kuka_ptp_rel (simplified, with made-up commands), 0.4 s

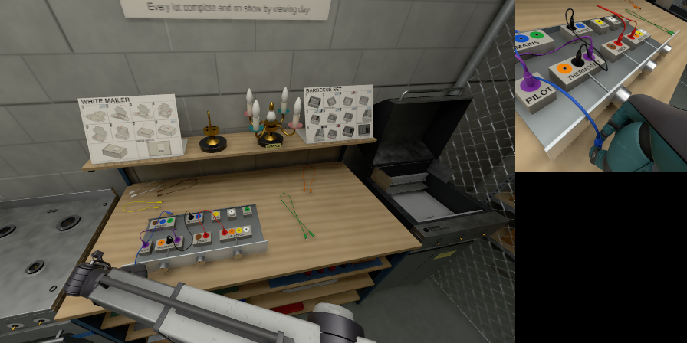R joints -61 83 196 -25 -92 145, 458 546 42, 20 30 -93, 24 -94 -25, 0, tips 16 42 121, 15 64 122, 6 36 85, -8 31 75, -17 31 67. Torso joints 692. Base. Camera 37 153 825, 77 -18 -61, -23 -97 0

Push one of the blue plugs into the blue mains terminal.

PTP_REL {A1 0.00, A2 0.84, A3 -1.7, A4 -0.01, A5 -0.76, A6 -0.35}
GRIP(0.5)
SET_middle({middle_x -0.5, middle_y -0.6, middle_z -2.0})
SET_ring({ring_x 0.6, ring_y -1.2, ring_z -4.4})
SET_little({little_x 0.6, little_y -1.5, little_z -6.2})
